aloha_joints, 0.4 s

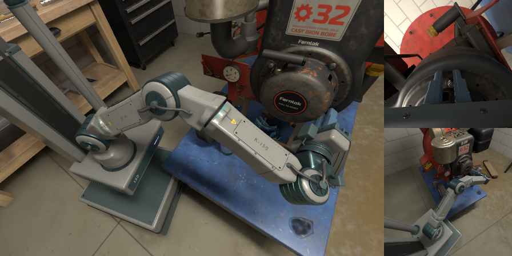R joints -10 54 -28 67 -67 -92 5, 766 169 379, 28 96 -1, -51 14 -85, 15. Torso joints 132. Base. Camera 580 -220 775, -31 54 -78, 94 32 -15
[-0.182, 0.951, -0.483, 1.177, -1.161, -1.600, 0.096, 0.14, 0.132, 0.000, 0.000, 0.000]

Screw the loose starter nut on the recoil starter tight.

[-0.185, 0.955, -0.478, 1.200, -1.159, -1.607, 0.069, 0.14, 0.132, 0.000, 0.000, 0.000]
